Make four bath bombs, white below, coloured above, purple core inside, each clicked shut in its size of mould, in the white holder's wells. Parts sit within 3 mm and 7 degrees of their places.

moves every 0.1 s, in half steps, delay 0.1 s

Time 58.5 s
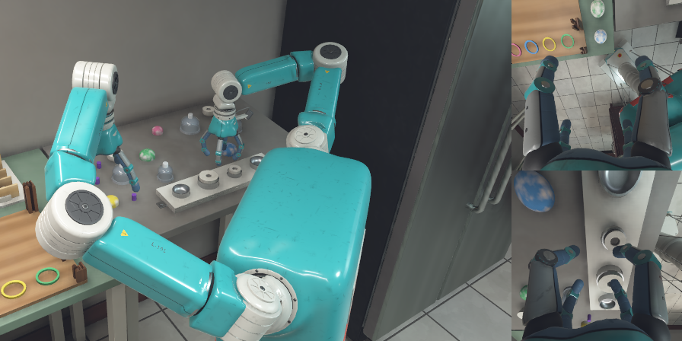C535 R496735605500600500488500401067t500459623i539500623m500540624r460500623e568669624 L442681489500600501526499597126t500573623i573500623m500427623r427500623e448651421

R392490514e397510508
R393496516
R392500514
R393504513501500502500
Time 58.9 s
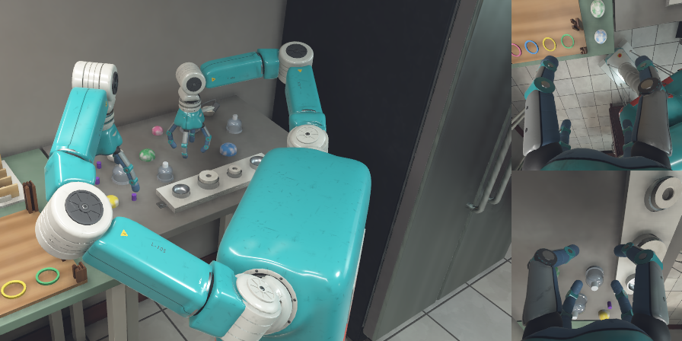C535 R472733608500600500488500401069t500459623i541500623m500542623r459500623e545672626 L442681489500600501526499597126t500573623i573500623m500427623r427500623e448651421

R395506515
R395508515
R395512515
R395514515
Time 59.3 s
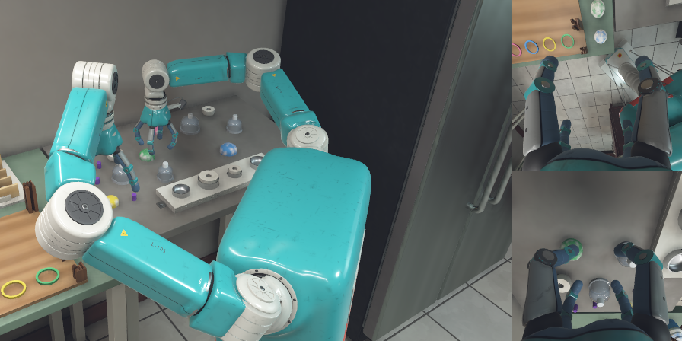C535 R449735612500600500488500401069t500459623i541500623m500542623r459500623e523677622 L442681489500600501526499597126t500573623i573500623m500427623r427500623e448651421

R397518516
R408520513
R424520512
R447516511
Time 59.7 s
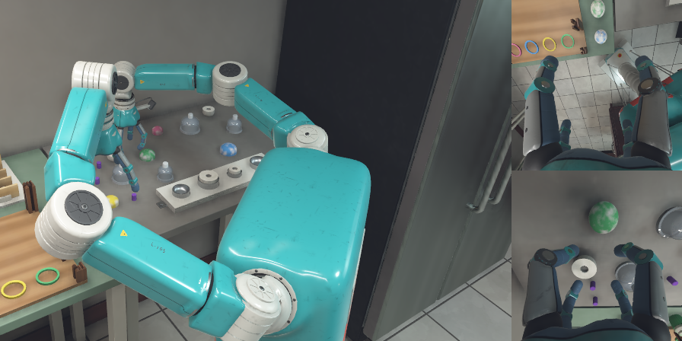C535 R427740614500600500488500401069t500459623i541500623m500542623r459500623e502683611 L442681489500600501526499597126t500573623i573500623m500427623r427500623e448651421

R469510508
R488504503
hold
R501496502501500502500
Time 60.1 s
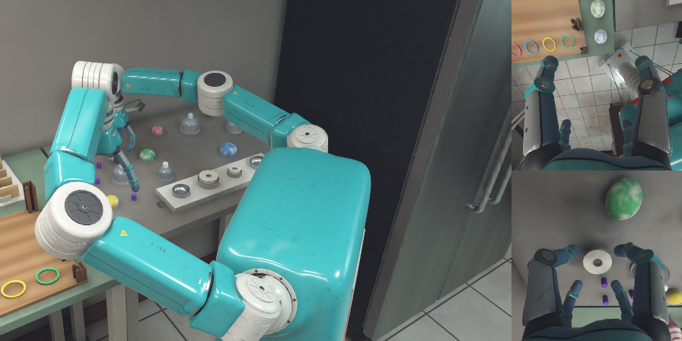C535 R421742615500600500488500401069t500459623i541500623m500542623r459500623e493687602 L442681489500600501526499597126t500573623i573500623m500427623r427500623e448651421

hold
hold
hold
R503496498
